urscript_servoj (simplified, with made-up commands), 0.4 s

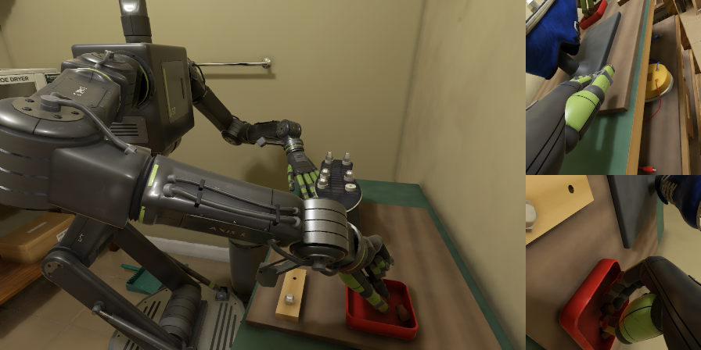R joints 70 73 -92 85 125 -32 -112, 529 -409 36, 59 -16 -79, 13 99 -11, 11, tips 15 32 125, 23 58 125, 6 58 125, -10 42 59, -22 41 53. L joints 30 30 -44 104 63 -62 -29, 430 38 -3, 5 -15 -99, -31 94 -16, 28, tips 56 -104 74, 26 -140 101, 4 -153 102, -18 -145 97, -40 -123 85. Torso joints 398. Base. Camera 364 -771 400, -5 92 -38, 100 5 -2
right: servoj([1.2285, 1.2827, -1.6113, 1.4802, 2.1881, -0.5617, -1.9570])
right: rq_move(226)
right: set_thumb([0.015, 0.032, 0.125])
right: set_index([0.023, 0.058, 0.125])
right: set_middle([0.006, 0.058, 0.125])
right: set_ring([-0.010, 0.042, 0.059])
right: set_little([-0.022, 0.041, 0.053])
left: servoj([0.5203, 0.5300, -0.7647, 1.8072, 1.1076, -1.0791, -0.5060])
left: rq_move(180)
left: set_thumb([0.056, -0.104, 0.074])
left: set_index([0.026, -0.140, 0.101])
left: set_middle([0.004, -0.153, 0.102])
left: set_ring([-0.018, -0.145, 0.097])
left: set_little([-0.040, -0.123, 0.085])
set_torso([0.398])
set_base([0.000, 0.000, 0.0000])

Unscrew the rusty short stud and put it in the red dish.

right: servoj([1.2234, 1.2816, -1.6100, 1.4784, 2.1929, -0.5591, -1.9629])
right: rq_move(255)
right: set_thumb([0.017, 0.045, 0.122])
right: set_index([0.022, 0.052, 0.123])
right: set_middle([0.006, 0.056, 0.123])
right: set_ring([-0.010, 0.043, 0.057])
right: set_little([-0.022, 0.041, 0.051])
left: servoj([0.5434, 0.5145, -0.7960, 1.7811, 1.0768, -1.1335, -0.4776])
left: rq_move(221)
left: set_index([0.027, -0.143, 0.097])
left: set_middle([0.005, -0.129, 0.121])
set_base([0.000, 0.000, 0.0001])
